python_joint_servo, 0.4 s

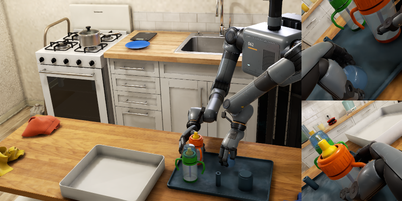R joints 15 7 -36 88 14 -25 75, 616 93 63, 17 89 -41, 98 -18 0, 52, tips 16 12 123, 27 80 125, 6 81 124, -15 77 121. L joints 101 57 -125 110 -131 53 -62, 517 193 30, 0 0 -100, -93 -37 0, 56, tips 17 -9 124, 27 -81 125, 6 -81 125, -13 -40 66. Torso joints 690. Base. Camera 1520 1248 1021, -47 -77 -43, -84 54 -7
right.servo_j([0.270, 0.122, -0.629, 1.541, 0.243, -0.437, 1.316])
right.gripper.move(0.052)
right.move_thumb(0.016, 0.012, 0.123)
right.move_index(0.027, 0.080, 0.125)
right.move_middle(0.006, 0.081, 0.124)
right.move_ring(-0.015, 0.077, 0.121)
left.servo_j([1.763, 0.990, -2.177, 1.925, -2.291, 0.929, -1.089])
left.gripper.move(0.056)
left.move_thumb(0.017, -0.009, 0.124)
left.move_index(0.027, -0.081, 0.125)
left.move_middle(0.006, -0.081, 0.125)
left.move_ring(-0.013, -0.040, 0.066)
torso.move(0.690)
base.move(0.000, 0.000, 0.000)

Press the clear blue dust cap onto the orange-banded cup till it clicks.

right.servo_j([0.271, 0.122, -0.629, 1.540, 0.244, -0.435, 1.316])
right.gripper.move(0.037)
right.move_thumb(0.020, 0.045, 0.116)
right.move_index(0.028, 0.062, 0.123)
right.move_middle(0.005, 0.070, 0.122)
right.move_ring(-0.017, 0.073, 0.121)
left.servo_j([1.758, 0.988, -2.177, 1.923, -2.295, 0.929, -1.086])
left.gripper.move(0.036)
left.move_thumb(0.018, -0.027, 0.121)
left.move_index(0.026, -0.071, 0.123)
left.move_middle(0.006, -0.071, 0.122)
left.move_ring(-0.013, -0.040, 0.064)
